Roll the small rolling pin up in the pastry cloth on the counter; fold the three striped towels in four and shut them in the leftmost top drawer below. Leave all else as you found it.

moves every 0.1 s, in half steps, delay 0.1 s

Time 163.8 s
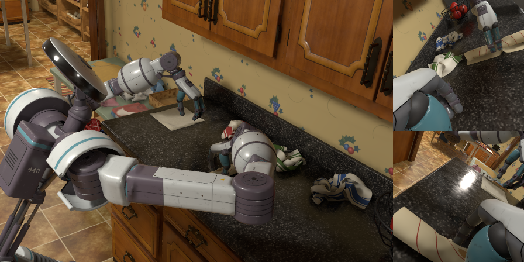C529 R538754630499600503445497583036t521529653i530584655m505587654e548685499 L507730713500600500412500548045t521474653i530409655m506409654e387729732

R543498433494498498500
R547500433494498498500
R549498434494498498500e485508457
R552498433494500498500e482510456
R552500431494500498500e481508457
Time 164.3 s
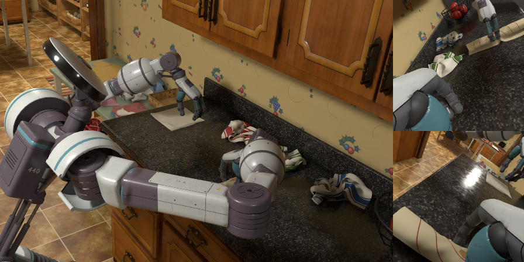C529 R549753612501600499443501582036t521529653i530584655m505587654e543686487 L507730713500600500412500548045t521474653i530409655m506409654e387730732

R552498431495500496500e480502459
R552498431e481504462
R553498429494500498500e481504462
R553500429494500498500e483506467
R553500429494500498500
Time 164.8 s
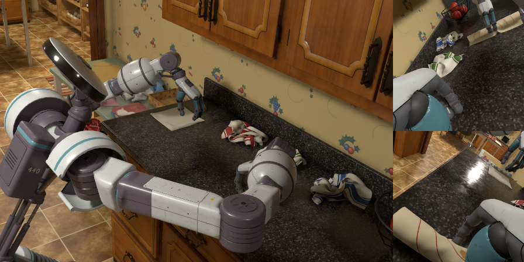C529 R563753594503600496443505582036t521529653i530584655m505587654e538688476 L507730713500600500412500548045t521474653i530409655m506409654e387730732

R553500429494500498500
R552498431495500496500
R552500431495500496500
R552500433494500498500
R551500434494500498500
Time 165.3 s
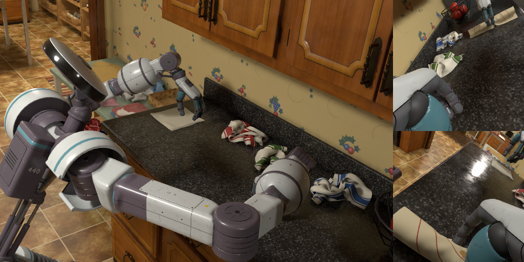C529 R577754576506600493443509582036t521529653i530584655m505587654e534689468 L507730713500600500412500548045t521474653i530409655m506409654e387730732

R550500436495500496500
R547500437495500496500e493506486
R544498440494500498500e496506490
R543500442494500498500e495506491
R542500446495500496500
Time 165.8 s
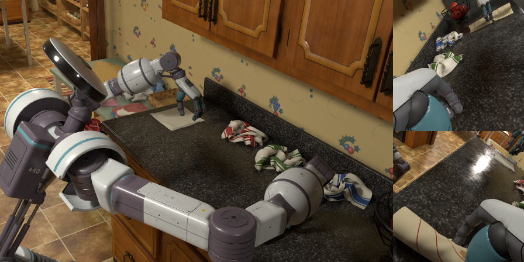C529 R589754560508599489443513581036t521529653i530584655m505587654e531690464 L507730713500600500412500548045t521474653i530409655m506409654e387730732

R540504450493500495500
R537502452
R536502454494500498500
R534504455494502498500
R531504461495500496500
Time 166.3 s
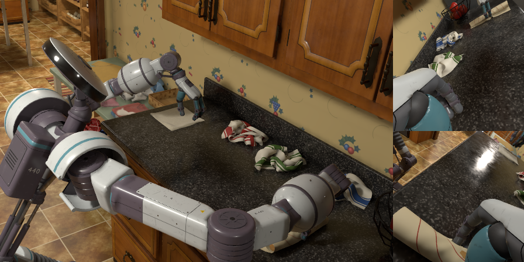C529 R599755546510598485444518581036t521529653i530584655m505587654e530690463 L507730713500600500412500548045t521474653i530409655m506409654e387730732

R524504469495500496500
R513500484
hold
R500498500
hold
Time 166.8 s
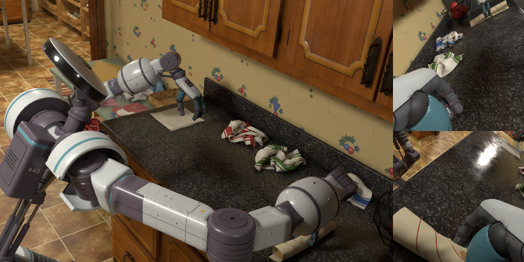C529 R604755541512598483444521580036t521529653i530584655m505587654e530690463 L507730713500600500412500548045t521474653i530409655m506409654e387730732

hold
R500502500
R501506498
R501508498
R503508499
R500498500
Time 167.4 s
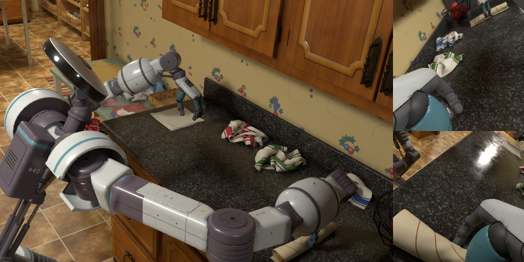C529 R604756541512598483444521580033t521531653i530583655m505585654e530690463 L507730713500600500412500548045t521474653i530409655m506409654e387730732

R500498500
hold
hold
hold
hold
hold
